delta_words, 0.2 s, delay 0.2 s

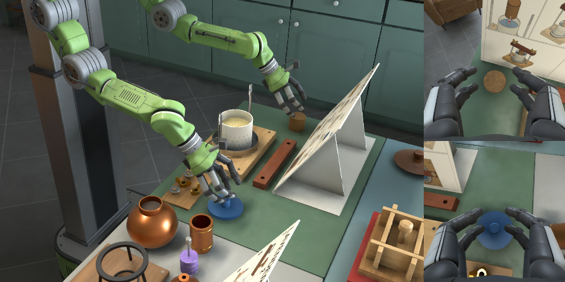R 51 807 959, 62 77 -18, -28 0 -96, 38, tips 18 -27 146, 18 27 146, -18 27 147, -18 -27 147. L 288 787 1369, 62 77 -16, -23 -1 -97, 61, tips 19 39 147, 18 -39 147, -18 -38 147, -18 39 147. Base. Camera 1676, 0 56 83, 100 -1 0

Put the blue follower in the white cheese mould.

R down 27 near 1 cw 4 open 1t500499500i500500500m500500500r500500500 L right 0 open 1t500500500i500499500m500500500r500500500 B500500500
